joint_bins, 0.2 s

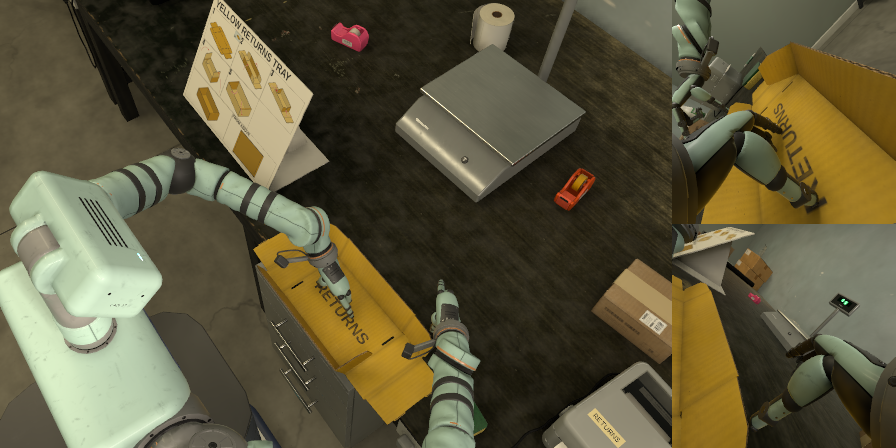R joints 67 52 -88 78 16 8 67, 597 -134 874, 24 38 -89, 67 60 44, 61, tips 13 -11 103, 13 89 104, 5 36 63. L joints 55 36 -67 87 93 -54 -17, 453 24 811, 1 0 -100, -13 99 0, 60, tips 13 11 102, 13 -88 104, 5 -37 63. Torso joints 280. Base. Camera 88 -472 2062, 32 44 -84, 81 -59 0

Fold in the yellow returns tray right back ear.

122 122 132 122 126 129 124 192 128 128 128 128 128 128 128 128 128 128 128 128 128 128 128 128 145 128 128 128 128 128 128 128 128 128 128 128 128 128
